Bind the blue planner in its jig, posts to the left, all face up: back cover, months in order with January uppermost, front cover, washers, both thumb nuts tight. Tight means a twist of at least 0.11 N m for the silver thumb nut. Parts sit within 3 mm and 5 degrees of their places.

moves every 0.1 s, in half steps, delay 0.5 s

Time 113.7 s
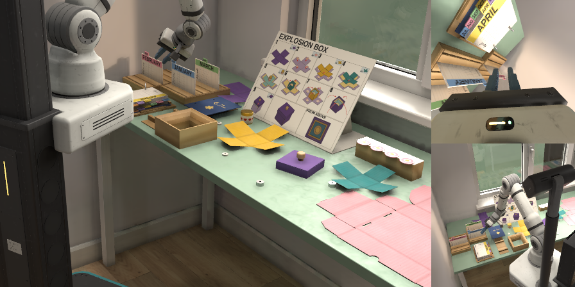C524 R457645757447566553416450480020e458527690

R586498551500476469500
R586500551502476467500
R585506552502476467500
R578516550501478470500
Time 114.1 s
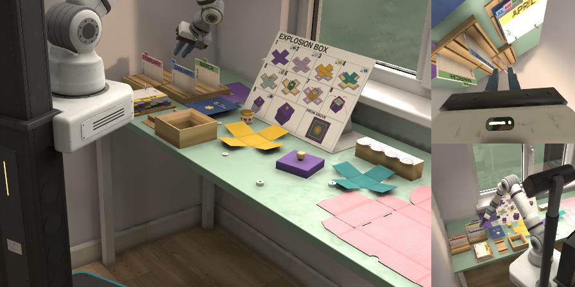C524 R473644767454577544412469463020e460532693

R557542534501484479500
R530566517500492487500
R509576505
R501574502
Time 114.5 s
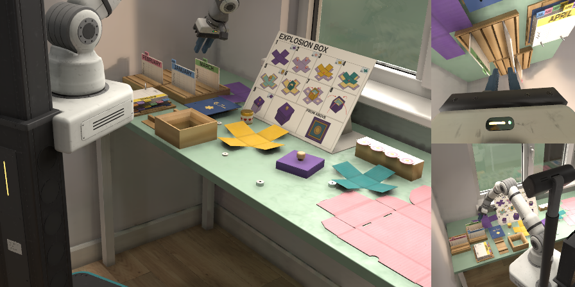C524 R491644777466587537415489448020e464541698

R499562498500500500500
R499546498
R499524498
hold
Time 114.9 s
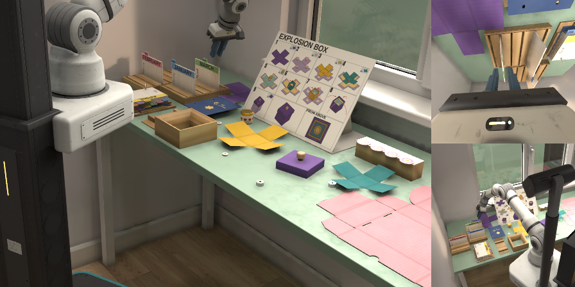C524 R501653784475591534421500439020e467553703

hold
hold
R500500500500500500480
hold
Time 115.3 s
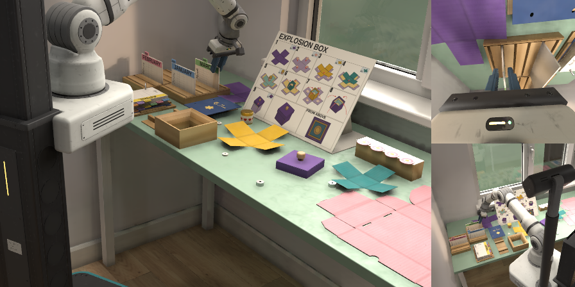C524 R501665784474591533421500439020e469559705

hold
hold
hold
hold
hold
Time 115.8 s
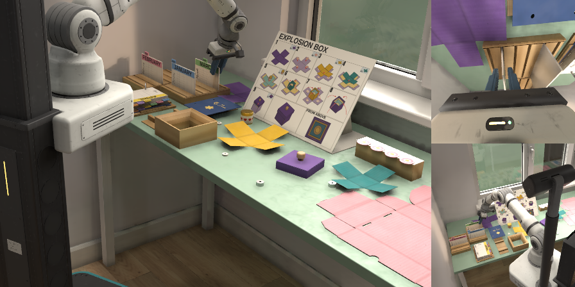C524 R501666784475591533421500439018e469559705

hold
R500482500
R500464500
R500434500
R500410500
R500392500
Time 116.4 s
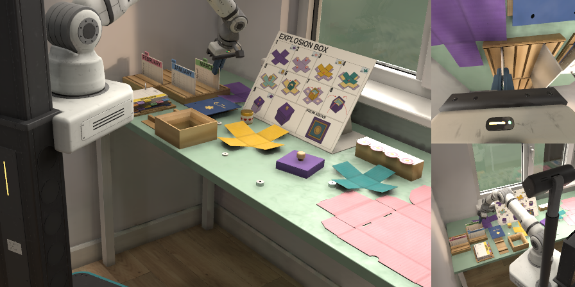C524 R501666784475591533421500439003e469559705

R497386500501502502500
R486394493502506509500
R474410485503512516500
R462442477502520522500
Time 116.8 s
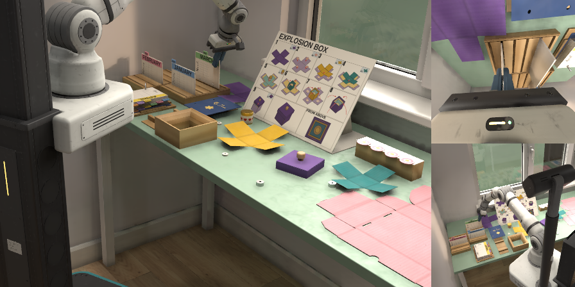C524 R501654784475591534421500439003e467552703

R454472473503526526500
R447492471504528530500
R447498471504526530500
R449498470506526529500
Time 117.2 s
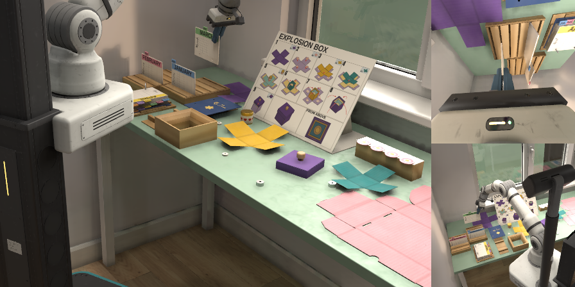C524 R498632782472589536418497443003e463539697

R449498470506528529500
R449496470504528530500
R450496471504526530500
R452500470504526530500
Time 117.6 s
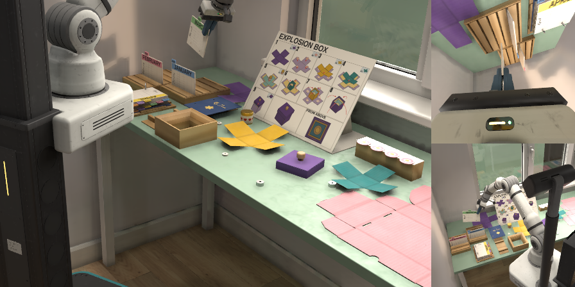C524 R488629777463581544411481459003e460530691

R450502468506528529500
R449504470506528529500
R449506470503526529500
R452512470503526529500
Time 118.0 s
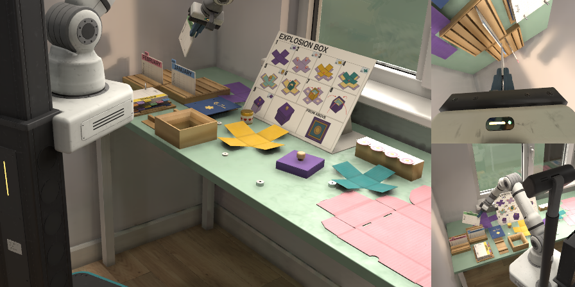C524 R477628771457571555410464476003e458524687

R450514468506526529500
R449518467506528529500
R450522468504528530500
R450526468504526530500
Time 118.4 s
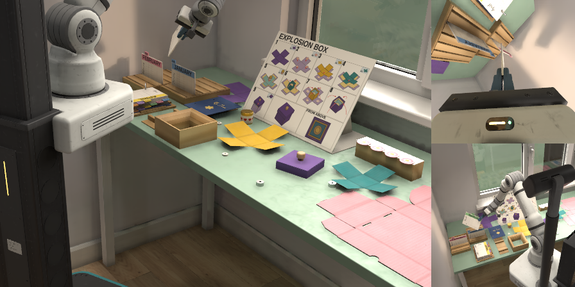C524 R467629764455560566416446492003e456521684

R448532468506526529500
R448538468506526529500
R449544467504526530500
R449548467504526530500
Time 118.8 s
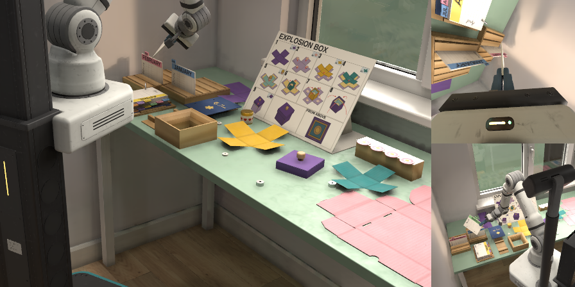C524 R457633758458548577429430506003e456521684

R448552465506526529500
R449554464505528527500
R449554464503528529500
R453558466503524526500
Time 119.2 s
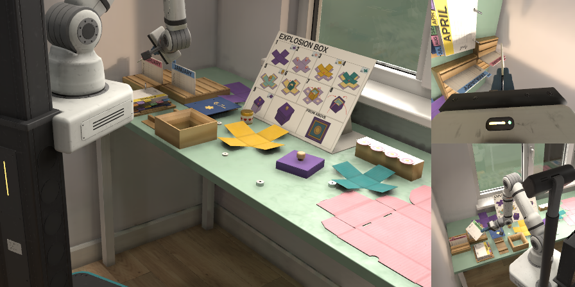C524 R446640751465537586448416515003e458527690

R461562472505520522500
R477556482503512513500
R489542493502506506500
R496522498
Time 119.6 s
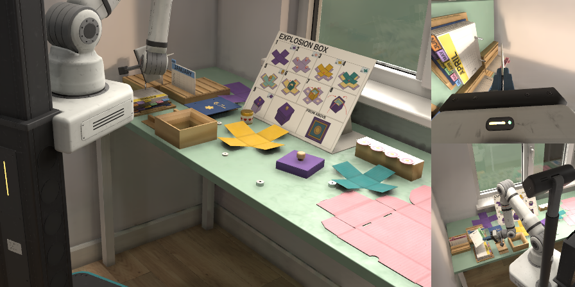C524 R436651744476528593470407521003e459544703

hold
hold
hold
hold
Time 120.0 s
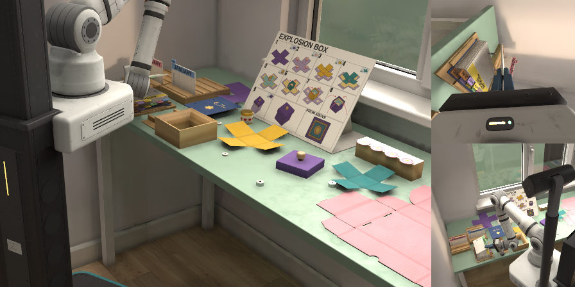C524 R431662740482524595483404521003e458562713

R502506499498500501500
R502514499
R502518499
R500520500
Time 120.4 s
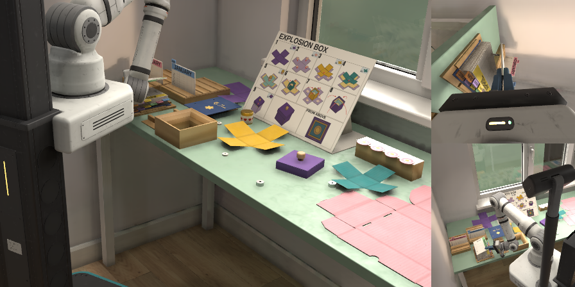C524 R431663740483524596483404521003e458564714

R501524502
R501524502
R503516500
R502506499499500498500
hold
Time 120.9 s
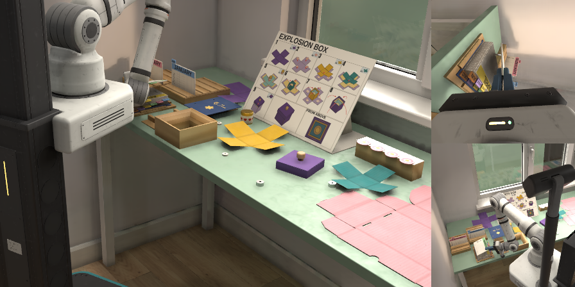C524 R431666740482524595483404521003e459567715

R500500500
R500500500500500500517
hold
hold
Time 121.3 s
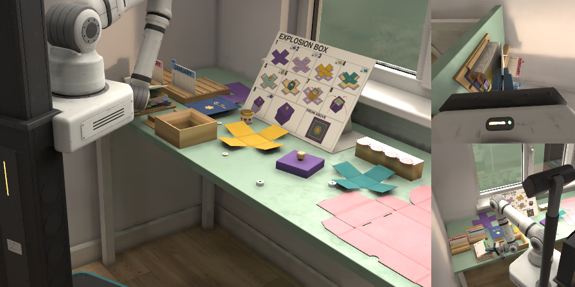C524 R431670741482524595483404521003e459571715

hold
hold
hold
R491500495500496500500
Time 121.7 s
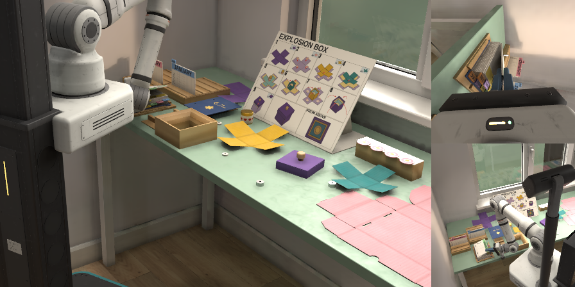C524 R431670741482525595483404522008e459570715

R477500491500488500500
R456500482500478500500
R443496475500470500500
R437480471498468501500
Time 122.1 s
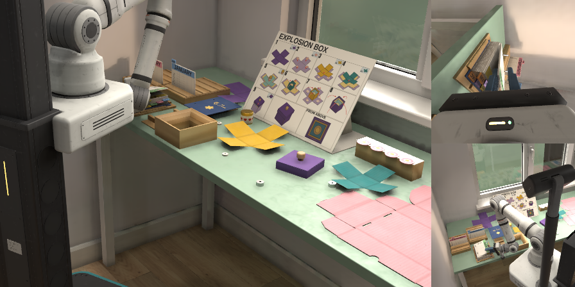C524 R431670741482525595483404522020e459570715

R446458475499468498500
R469440494500472490500
R497434518500476482500
R514444535500476474500
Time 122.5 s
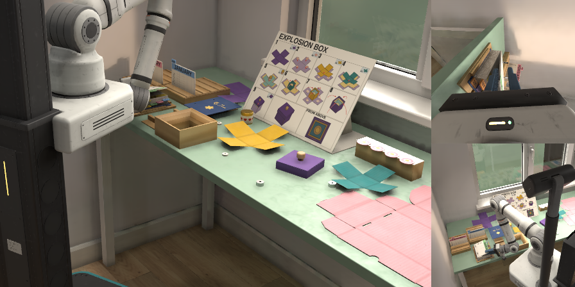C524 R423670737470525592480404519020e460571715

R519462539500476469500
R520474540500474469500
R520476540500474469500
R522476542499474467500
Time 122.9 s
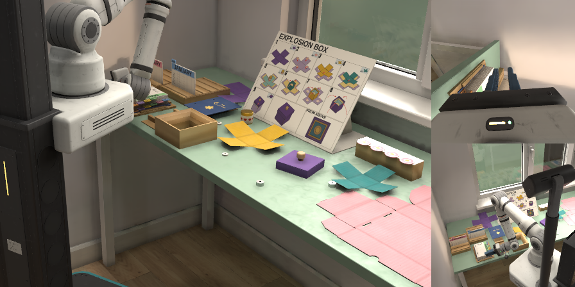C524 R416660736454528584470406515020e458555711

R523478541499476467500
R523478543500476469500
R523480543500474469500
R524482545499474467500
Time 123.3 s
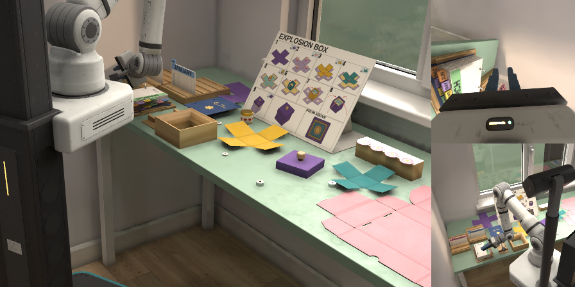C524 R420653744447539575448415507020e453538703

R526482546499474467500
R527484548499476470500
R527486548499476470500
R528488549500474469500
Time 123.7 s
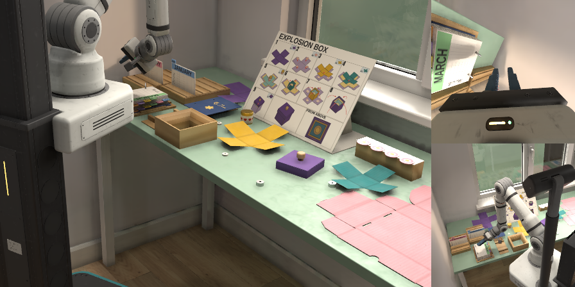C524 R425649753444552565430429496020e448528698

R529490554500474469500
R530492555500476469500
R532494557500476469500
R531496560500474466500
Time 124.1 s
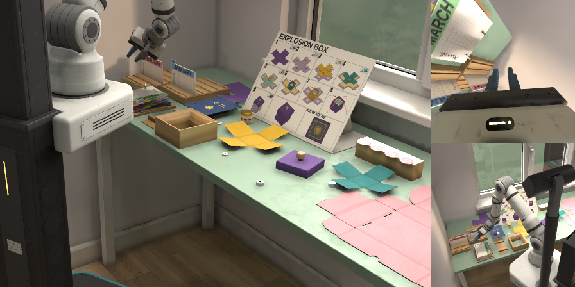C524 R430646762447564555417446483020e444524696

R534498563499474467500
R535498564500476469500
R534500563500476469500
R533504561502476467500
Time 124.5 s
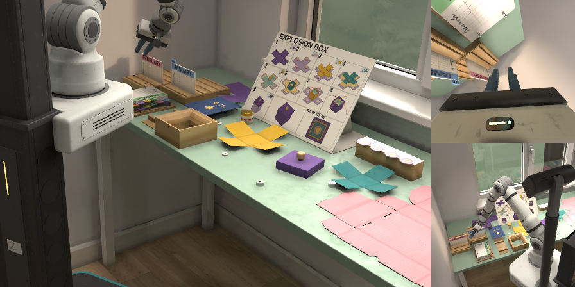C524 R437644774453576546412466467020e441525698

R531516560501476470500
R523540543501482479500
R515564524500490487500
R506576508
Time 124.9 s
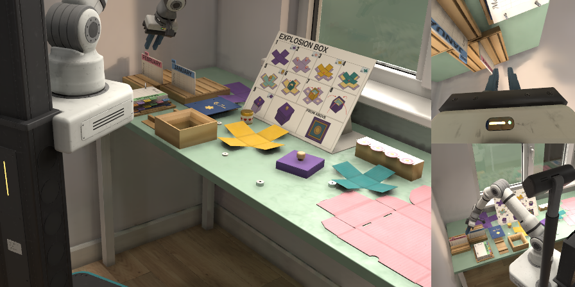C524 R444644787464585538414486451020e440530703

R501574502
R499562498
R500544500
R502522499
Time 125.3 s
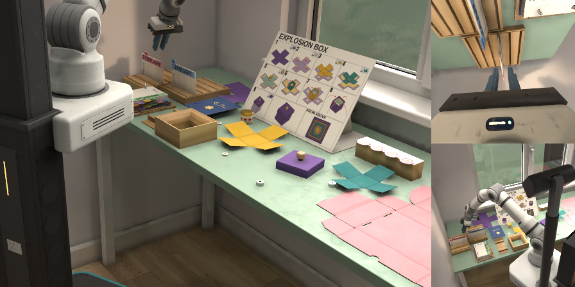C524 R449652796474590533420499439020e440539710

hold
hold
hold
R500500500500500500480
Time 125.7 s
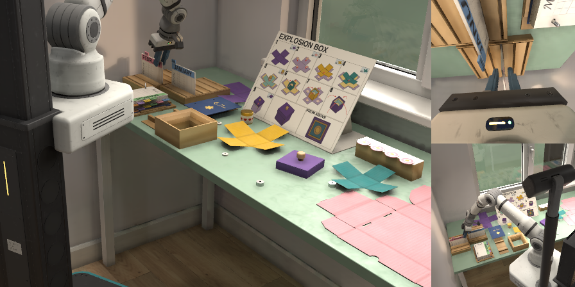C524 R449665796474591534420500439020e441547715

hold
hold
hold
hold
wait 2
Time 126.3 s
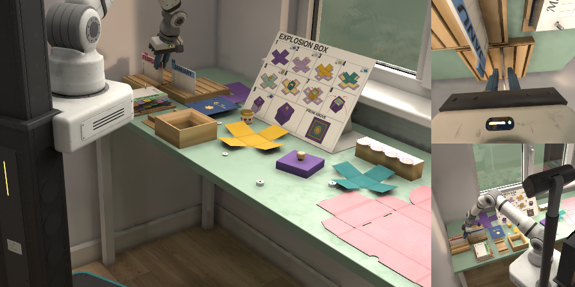C524 R449666796474590534420500439020e441548715

hold
R499484498
R500464500
R500434500
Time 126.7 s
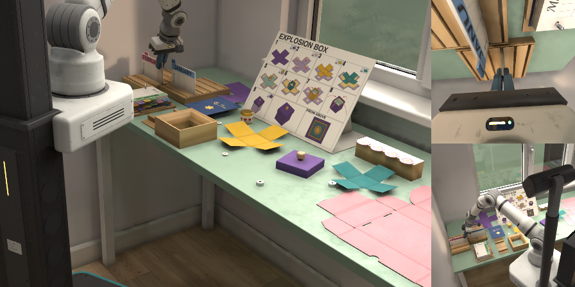C524 R449666796474590534420500439003e441548715

R500412500
R500394500
R499388498
R495394491501506507500
R490410482503514516500
R489442471504522523500
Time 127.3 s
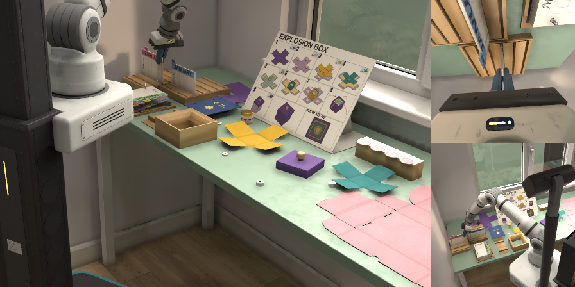C524 R449656796474590534420500440003e440540711

R486472465503526526500
R484492462503526529500
R485496463504526530500
R486496462506528529500
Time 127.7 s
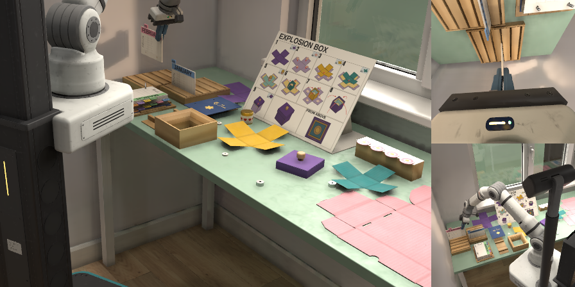C524 R449635795473590535419498442003e438528703

R485498460506528529500
R485498460505526527500
R485498460503526529500
R486500462504526530500
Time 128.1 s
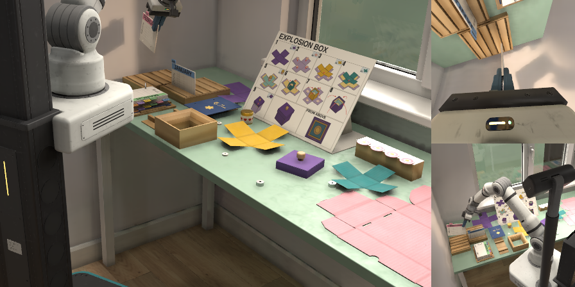C524 R445629788464583543411483457003e439522696

R486502462504528530500
R486506462504528530500
R486506462505526527500
R487510459505526527500
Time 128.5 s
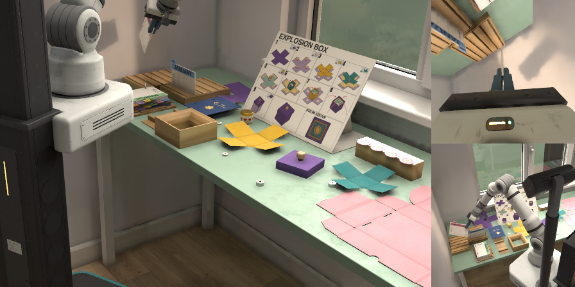C524 R442629780457573554410466474003e440518691

R487514459506526529500
R487518459504526530500
R488522461504528530500
R487528459505528527500
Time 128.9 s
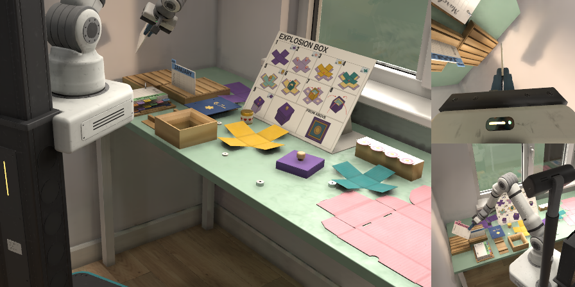C524 R440629772455561565416447491003e442517689

R487532459505526527500
R488536458506526529500
R490542456504528530500
R489548455504528530500
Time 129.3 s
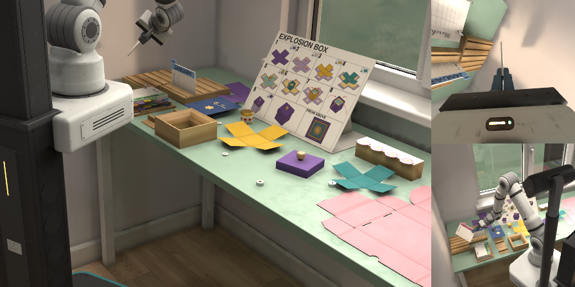C524 R437632764457550575428431504003e445519689

R487552456506526529500
R487554456505526527500
R487556456505526527500
R487560459505524527500
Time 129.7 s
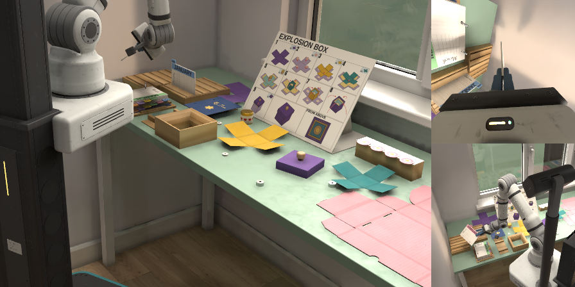C524 R435639755463539585445417514003e450527695

R491562464504520523500
R495554478502514514500
R497542490
R499524498
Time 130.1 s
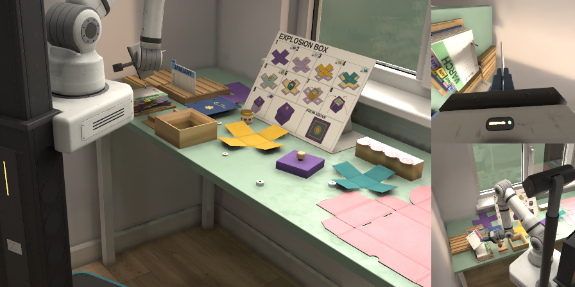C524 R432650746473530592467408520003e456544706

R500508500
hold
hold
hold
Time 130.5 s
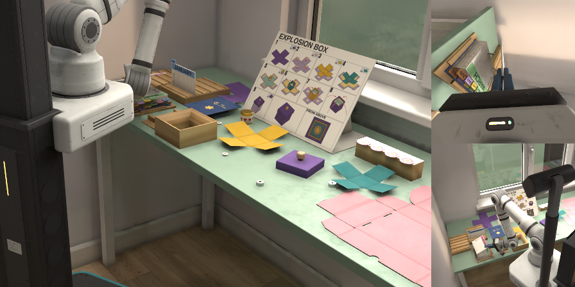C524 R431661740482525595483404521003e458562713

R500502500502504499500
R502504499502508499500
R502508499502508499500
R503508500502506499500
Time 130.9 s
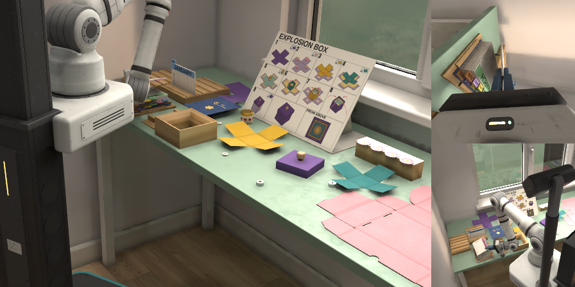C524 R431663740482525595483404522003e458563713

R500512500502504499500
R500516500
R500520500
R501520502
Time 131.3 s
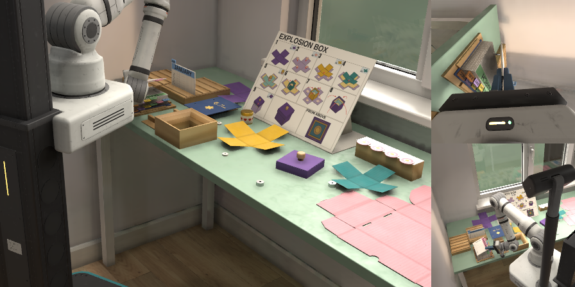C524 R431664740485524596483404522003e457565715

R501512502
hold
hold
R500500500499500498517
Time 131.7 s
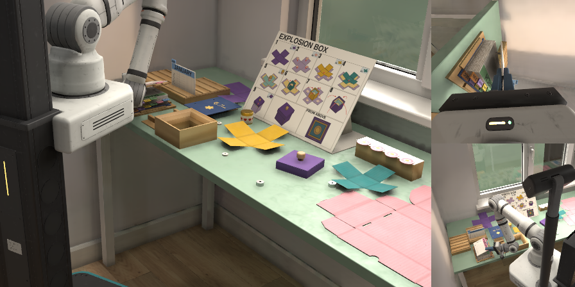C524 R431667740488524596483404521003e456569717

hold
hold
hold
hold
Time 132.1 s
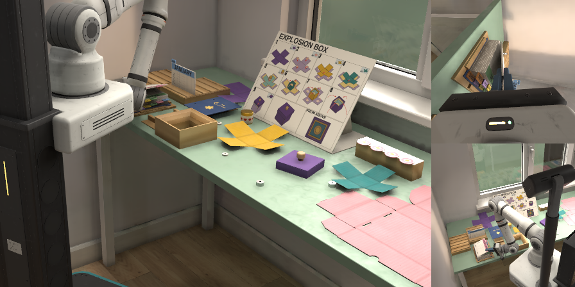C524 R431669740487523596483404521003e456571717

hold
hold
hold
R489500496500494500500
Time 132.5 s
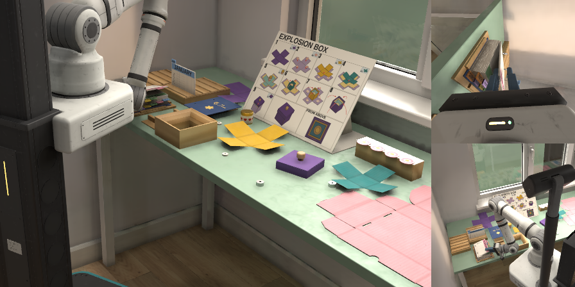C524 R431669741488524596482404522020e456571717

R475500492501488502500
R456500485500478503500
R441496476498470501500
R437478474500466500500
R445458478500470497500
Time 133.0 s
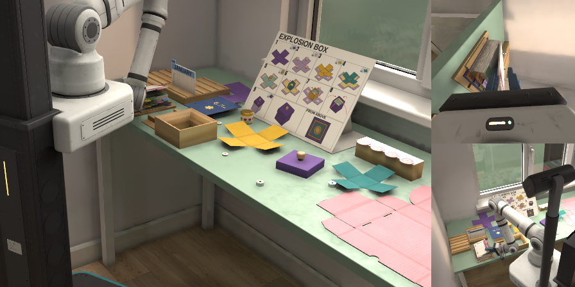C524 R431669740487524596482404522020e456571717

R476440494500474490500
R508434506499476480500
R532446517498474473500
R539464519499474470500
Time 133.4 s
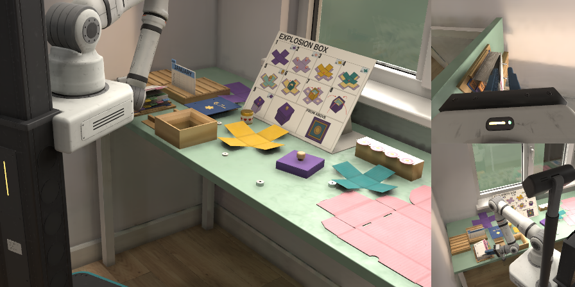C524 R422669737471524593480404519020e457570716

R542476522497474468500
R542478522497474468500
R542478522499472467500
R543478521500474469500
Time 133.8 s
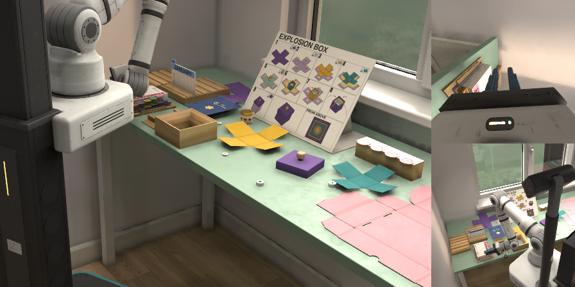C524 R418657736457528586467407514020e458550708

R545480523499474470500
R545482523497474468500
R546482524497474468500
R546484524497474468500
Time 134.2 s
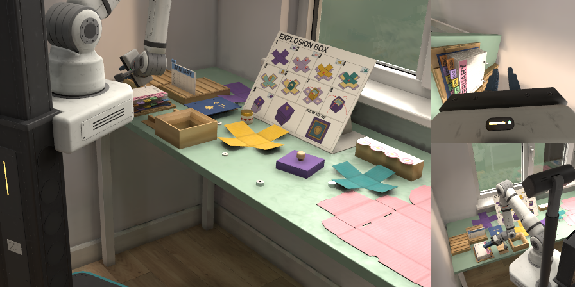C524 R427652740450540577445417507020e458535697

R549486524497474468500
R551486527499474467500
R554488528500474469500
R556490529500474469500
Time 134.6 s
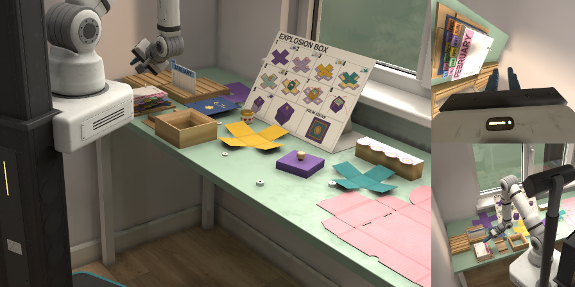C524 R436648745446552566427432495020e456526691

R557494531497474468500
R558494532497474468500
R561496533499476467500
R564498533500476469500
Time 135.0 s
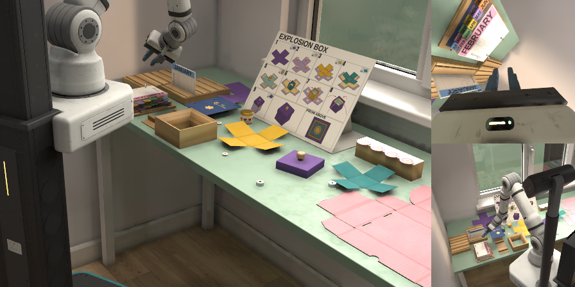C524 R446645750448565555416450481020e454522688

R564498533499474467500
R565500534497474468500
R563506536497474468500
R561516533499476470500
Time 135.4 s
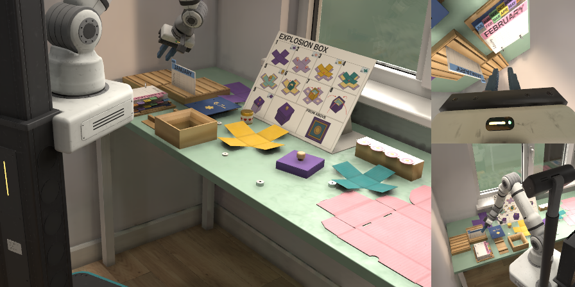C524 R458644756455577545412469465020e454523689

R543540524501482479500
R526562512500490487500
R511576504
R503574500500500497500
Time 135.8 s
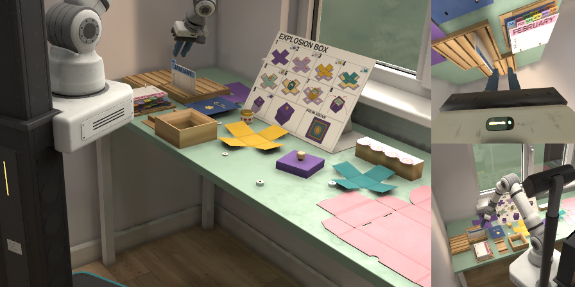C524 R472644763466586537415488449020e455527692

R500562500
R500546500
R499524498
R499508498
